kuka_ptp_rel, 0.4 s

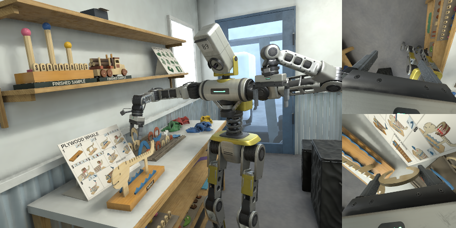R joints 76 74 -77 107 -102 83 46, 442 -376 209, 20 -5 -98, -21 -98 1, 99. L joints 163 85 -124 130 -58 115 -129, 249 328 390, 0 0 -100, 0 -100 0, 110. Torso joints 476. Base. Camera 1206 692 553, -70 -69 -18, -69 72 -9

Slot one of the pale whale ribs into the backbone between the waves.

R: PTP_REL {A1 5.82, A2 -16.12, A3 -2.98, A4 -11.63, A5 0.73, A6 1.55, A7 -7.77}
R: GRIP(88.8)
L: PTP_REL {A1 0.06, A2 -0.15, A3 0.06, A4 -0.19, A5 0.14, A6 0.07, A7 -0.04}
SET_torso({t1 -1.2})
